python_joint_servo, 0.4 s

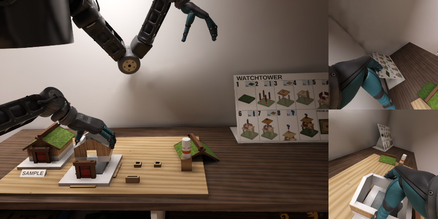R joints -22 22 -75 118 -48 -62 83, 111 94 98, -2 35 -94, 99 11 2, 96, tips 15 -19 119, 22 106 124, 4 102 125, -13 102 122. L joints 24 31 3 128 33 -111 18, 487 315 432, 0 0 -100, -100 0 0, 96, tips 15 12 123, 21 -106 124, 4 -106 125, -13 -107 122. Torso joints 726. Base. Camera 405 -710 456, -6 96 -29, 100 5 -4
right.servo_j([-0.388, 0.381, -1.301, 2.053, -0.839, -1.075, 1.451])
right.gripper.move(0.096)
right.move_thumb(0.015, -0.019, 0.119)
right.move_index(0.022, 0.106, 0.124)
right.move_middle(0.004, 0.102, 0.125)
right.move_ring(-0.013, 0.102, 0.122)
left.servo_j([0.427, 0.538, 0.046, 2.227, 0.578, -1.937, 0.306])
left.gripper.move(0.096)
left.move_thumb(0.015, 0.012, 0.123)
left.move_index(0.021, -0.106, 0.124)
left.move_middle(0.004, -0.106, 0.125)
left.move_ring(-0.013, -0.107, 0.122)
torso.move(0.726)
base.move(0.000, 0.000, 0.000)

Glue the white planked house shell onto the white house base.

right.servo_j([-0.448, 0.398, -1.278, 2.017, -0.956, -1.083, 1.607])
right.gripper.move(0.093)
right.move_thumb(0.013, -0.012, 0.121)
right.move_index(0.021, 0.099, 0.126)
right.move_middle(0.004, 0.097, 0.126)
right.move_ring(-0.012, 0.098, 0.123)
left.servo_j([0.428, 0.539, 0.045, 2.227, 0.578, -1.937, 0.307])
